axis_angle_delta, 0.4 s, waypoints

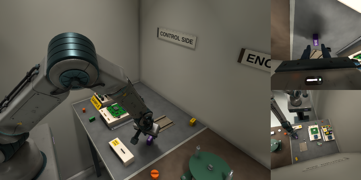R 581 -54 57, 36 22 -91, -52 86 0, 37. Camera 246 -512 670, 42 74 -53, 86 -50 -2

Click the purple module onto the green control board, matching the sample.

position: 0.3 0.2 -3.3; rotation: 0.17 -0.12 -0.98 1.0
